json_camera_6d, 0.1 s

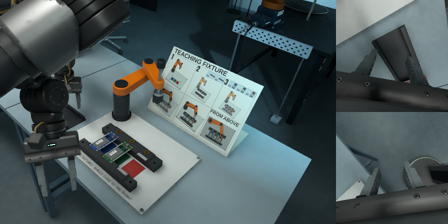R -246 171 617, 8 98 18, -94 13 -32, 50. L -393 -26 1081, -10 78 62, -98 3 -20, 62. Base. Camera 758, 10 -78 -62
{"right": {"position": [-0.246, 0.171, 0.617], "rotation": [0.337, 0.140, -0.931, -0.938, 0.133, -0.319], "gripper": 0.050}, "left": {"position": [-0.393, -0.026, 1.081], "rotation": [0.174, 0.623, -0.763, -0.980, 0.034, -0.195], "gripper": 0.062}, "base": [0.000, 0.000, 0.000]}

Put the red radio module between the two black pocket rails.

{"right": {"position": [-0.246, 0.171, 0.616], "rotation": [0.337, 0.140, -0.931, -0.938, 0.133, -0.319], "gripper": 0.050}, "left": {"position": [-0.419, -0.041, 1.096], "rotation": [0.606, 0.543, -0.581, -0.789, 0.318, -0.525], "gripper": 0.062}, "base": [0.000, 0.000, 0.000]}
